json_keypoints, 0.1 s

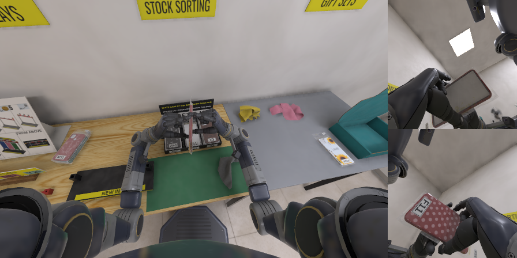R 415 6 280, 0 100 0, 0 0 100, 60, tips 15 -5 124, 15 95 126, 6 45 63, -10 42 56, -22 42 51. L 396 20 280, 0 -100 0, 0 0 -100, 71, tips 15 13 123, 15 -104 124, 6 -44 74, -10 -41 66, -22 -39 59. Base. Head 0 53. Camera 107 0 655, 60 0 -80, 0 -100 0
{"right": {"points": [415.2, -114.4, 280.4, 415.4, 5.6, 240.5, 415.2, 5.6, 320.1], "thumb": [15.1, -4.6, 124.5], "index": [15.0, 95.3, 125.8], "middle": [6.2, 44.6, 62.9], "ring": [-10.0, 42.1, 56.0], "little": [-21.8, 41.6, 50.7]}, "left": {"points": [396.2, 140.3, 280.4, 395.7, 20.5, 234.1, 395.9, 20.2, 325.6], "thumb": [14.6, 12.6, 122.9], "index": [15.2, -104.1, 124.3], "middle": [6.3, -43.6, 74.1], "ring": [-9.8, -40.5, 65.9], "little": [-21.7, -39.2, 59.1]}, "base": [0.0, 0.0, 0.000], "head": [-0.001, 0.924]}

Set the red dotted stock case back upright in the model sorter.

{"right": {"points": [415.2, -114.2, 280.5, 415.4, 5.7, 248.3, 415.2, 5.8, 312.5], "thumb": [15.1, 4.7, 126.3], "index": [15.3, 87.6, 127.3], "middle": [6.2, 44.6, 62.8], "ring": [-10.1, 42.3, 55.9], "little": [-21.0, 40.8, 51.5]}, "left": {"points": [396.4, 157.6, 279.9, 395.9, 37.8, 233.9, 396.2, 37.4, 324.9], "thumb": [14.7, 12.6, 123.1], "index": [15.2, -106.0, 124.0], "middle": [6.3, -43.6, 74.2], "ring": [-9.8, -40.6, 66.2], "little": [-21.7, -38.8, 59.4]}, "base": [0.0, 0.1, 0.000], "head": [0.002, 0.924]}
